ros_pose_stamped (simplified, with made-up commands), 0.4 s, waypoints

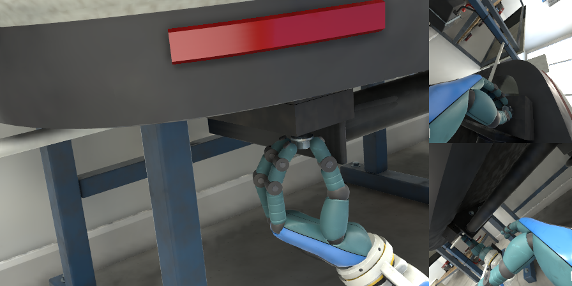R 346 46 98, 12 99 1, 99 -12 0, 96, tips 15 -12 123, 21 106 124, 4 106 125. L 453 247 177, -1 1 100, -65 -76 0, 15, tips 17 -30 124, 24 -58 124, 6 -63 125. Base. Camera 8 667 363, 79 -56 -27, -60 -80 -11
right_pose: {position: {x: 0.3463, y: 0.0462, z: 0.0976}, orientation: {x: -0.528, y: -0.467, z: -0.529, w: 0.472}}
right_gripper: {position: 0.0960}
right_thumb: {thumb_x: 0.0149, thumb_y: -0.0123, thumb_z: 0.1227}
right_index: {index_x: 0.0212, index_y: 0.1059, index_z: 0.1237}
right_middle: {middle_x: 0.0038, middle_y: 0.1061, middle_z: 0.1255}
left_pose: {position: {x: 0.4530, y: 0.2472, z: 0.1770}, orientation: {x: -0.004, y: 0.002, z: 0.939, w: 0.345}}
left_gripper: {position: 0.0149}
left_thumb: {thumb_x: 0.0167, thumb_y: -0.0305, thumb_z: 0.1242}
left_index: {index_x: 0.0238, index_y: -0.0581, index_z: 0.1238}
left_middle: {middle_x: 0.0059, middle_y: -0.0626, middle_z: 0.1249}
base: {forward: 0.0000, left: 0.0000, turn_left: 0.000}

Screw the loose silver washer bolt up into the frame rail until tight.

right_pose: {position: {x: 0.3463, y: 0.0462, z: 0.0975}, orientation: {x: -0.528, y: -0.468, z: -0.529, w: 0.471}}
right_index: {index_x: 0.0212, index_y: 0.1063, index_z: 0.1248}
left_pose: {position: {x: 0.4520, y: 0.2465, z: 0.1766}, orientation: {x: -0.003, y: 0.005, z: 0.647, w: 0.762}}
left_gripper: {position: 0.0085}
left_thumb: {thumb_x: 0.0153, thumb_y: -0.0384, thumb_z: 0.1222}
left_index: {index_x: 0.0229, index_y: -0.0593, index_z: 0.1248}
left_middle: {middle_x: 0.0058, middle_y: -0.0596, middle_z: 0.1239}
base: {forward: -0.0001, left: -0.0002, turn_left: 0.000}
